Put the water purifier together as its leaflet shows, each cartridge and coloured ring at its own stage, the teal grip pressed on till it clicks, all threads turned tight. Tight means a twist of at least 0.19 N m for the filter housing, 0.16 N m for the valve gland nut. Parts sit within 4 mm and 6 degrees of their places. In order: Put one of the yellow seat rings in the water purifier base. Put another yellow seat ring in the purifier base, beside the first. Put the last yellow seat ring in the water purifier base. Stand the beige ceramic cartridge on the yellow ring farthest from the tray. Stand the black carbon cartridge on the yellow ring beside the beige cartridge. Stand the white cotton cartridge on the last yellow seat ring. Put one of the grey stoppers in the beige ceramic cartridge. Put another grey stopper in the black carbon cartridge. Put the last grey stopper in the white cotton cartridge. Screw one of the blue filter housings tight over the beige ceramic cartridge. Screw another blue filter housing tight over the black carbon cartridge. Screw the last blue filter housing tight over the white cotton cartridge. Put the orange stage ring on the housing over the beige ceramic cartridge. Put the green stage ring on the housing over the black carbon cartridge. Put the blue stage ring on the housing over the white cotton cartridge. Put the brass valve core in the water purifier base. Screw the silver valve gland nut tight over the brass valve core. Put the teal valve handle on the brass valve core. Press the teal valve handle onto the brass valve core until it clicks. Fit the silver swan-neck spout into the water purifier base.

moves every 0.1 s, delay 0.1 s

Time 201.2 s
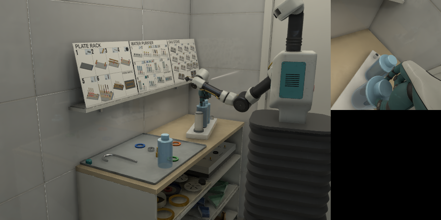C514 R563615764501600500511500599027t517519624i515576626m506545563r490543556l478542551e618600693

R500497498500440500500m500499504r500498502l500498502
R500497498499440501500t499499500m500499505r500498504l500499504
R501498498499440501500r500499502
R500498498499442501500i500499500r500500502l501500502
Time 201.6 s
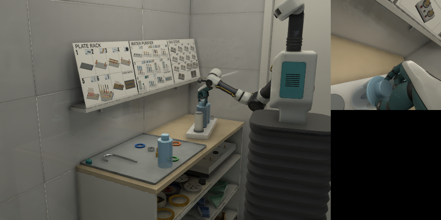C514 R563615763501600501434500576027t516518624i515576626m506544568r490541559l478540554e641597705

R500497499499445501500
R500497499499448501500r500500501
R500497500499451501500
R500498500499452500500i500498500
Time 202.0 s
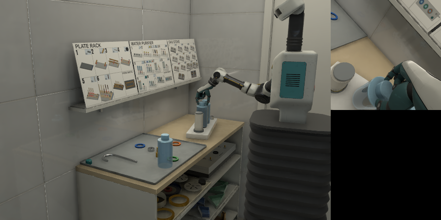C514 R563616763501600501401501513027t516518624i515576626m506544568r490541560l479540555e647587713

R500497501499452500500t499501500m500500503r500500503l500499502
R500497500499455501500t499504500i500494500m500500506r500499506l500499505
R500497499499458501500i500499500
R501497497500468500500t500504500
